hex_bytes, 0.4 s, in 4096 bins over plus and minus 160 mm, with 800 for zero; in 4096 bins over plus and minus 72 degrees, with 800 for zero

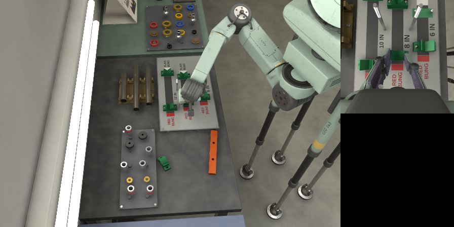R 67 1129 917, -3 86 50, 100 0 6, 34. Base. Camera 1165, -1 80 60, 100 1 0

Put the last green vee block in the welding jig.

8207F67BB7FE8037FC972800800800
